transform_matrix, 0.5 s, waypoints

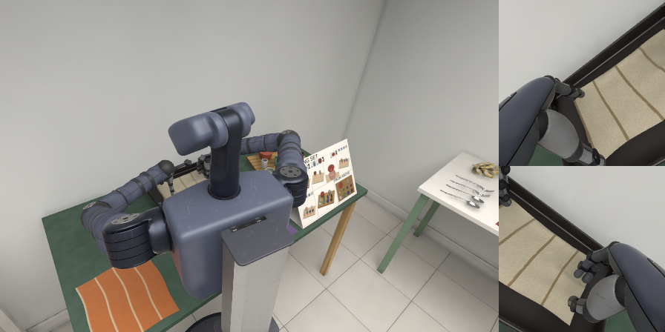R 647 -173 871, 0 11 -99, 97 24 3, 27, tips 15 26 124, 24 68 125, 6 68 125, -10 40 66, -21 39 59. L 624 13 872, 3 -8 -100, -100 -7 -3, 92, tips 15 7 124, 24 -98 127, 6 -103 125, -10 -40 67, -21 -39 61. Base. Camera -408 223 1760, 68 -43 -59, -49 -87 7
right matrix: -0.242 0.970 0.001 0.647 0.965 0.240 0.108 -0.173 0.105 0.027 -0.994 0.871; gripper: 0.027; thumb: 0.015 0.026 0.124; index: 0.024 0.068 0.125; middle: 0.006 0.068 0.125; ring: -0.010 0.040 0.066; little: -0.021 0.039 0.059
left matrix: 0.063 -0.997 0.035 0.624 -0.994 -0.066 -0.085 0.013 0.087 -0.029 -0.996 0.872; gripper: 0.092; thumb: 0.015 0.007 0.124; index: 0.024 -0.098 0.127; middle: 0.006 -0.103 0.125; ring: -0.010 -0.040 0.067; little: -0.021 -0.039 0.061
base: 0.000 0.000 0.000

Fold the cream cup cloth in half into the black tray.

right matrix: -0.244 0.970 0.020 0.645 0.966 0.241 0.099 -0.174 0.091 0.043 -0.995 0.866; gripper: 0.013; thumb: 0.016 0.036 0.122; index: 0.023 0.063 0.124; middle: 0.006 0.063 0.124; ring: -0.010 0.041 0.065; little: -0.021 0.039 0.057
left matrix: 0.061 -0.997 0.051 0.619 -0.995 -0.065 -0.076 0.014 0.079 -0.046 -0.996 0.866; gripper: 0.052; thumb: 0.015 -0.015 0.125; index: 0.024 -0.080 0.126; middle: 0.006 -0.078 0.125; ring: -0.010 -0.041 0.066; little: -0.021 -0.039 0.060
